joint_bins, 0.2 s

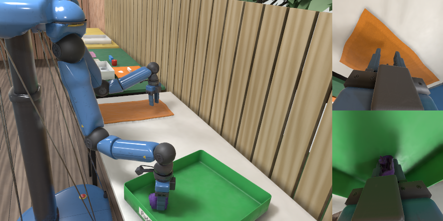R joints 50 13 94 0 -107 -30, 360 -549 808, 0 0 -100, -35 -94 0, 32. L joints 0 19 97 0 -112 -56, 554 216 871, 8 0 -100, -82 -56 -6, 40. Torso joints 653. Base. Camera 86 -1263 1557, 32 85 -43, 95 -32 7

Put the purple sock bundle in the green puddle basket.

130 129 122 128 132 126 87 128 128 128 128 128 128 108 128 128 128 128
